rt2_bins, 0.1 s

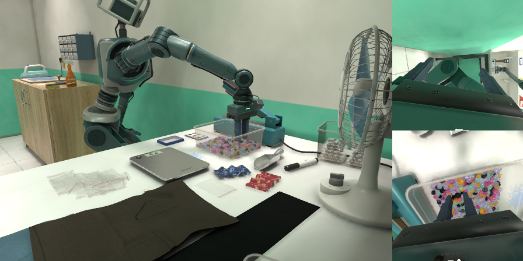R 439 -598 800, 0 0 -100, -86 -51 0, 26. L 78 343 513, 80 -57 -18, -8 -41 91, 110. Base. Camera 86 -1528 1103, 19 94 -27, 98 -20 -1

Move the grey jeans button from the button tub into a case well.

0 127 129 127 132 137 128 223 128 128 128 128 128 128 0 128 128 128
